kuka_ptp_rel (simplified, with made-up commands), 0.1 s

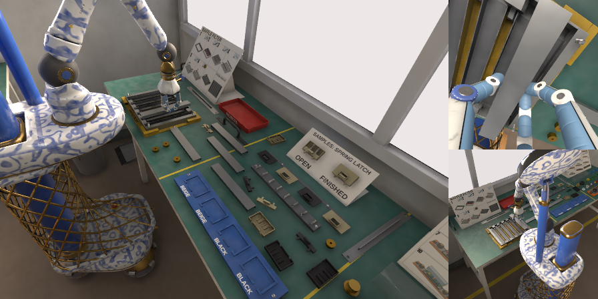R joints -17 29 -22 126 24 31 68, 419 -9 65, -3 2 -100, -3 -100 -2, 23, tips 0 -39 151, 9 5 147, -6 7 147. Torso joints 592. Base. Camera 80 -937 677, 44 62 -66, 84 -53 6

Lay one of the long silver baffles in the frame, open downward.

PTP_REL {A1 0.36, A2 0.70, A3 0.51, A4 0.07, A5 0.56, A6 -0.76, A7 -0.44}
GRIP(8.1)
